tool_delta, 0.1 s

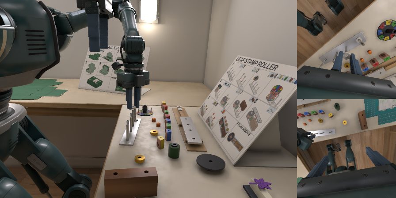R -114 23 518, 0 100 0, 4 0 -100, 110. L -47 239 734, 1 100 0, 76 0 64, 21. Base. Camera 328, 1 28 96, 100 -3 0

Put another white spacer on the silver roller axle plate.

L500500504500500500498 B500500500
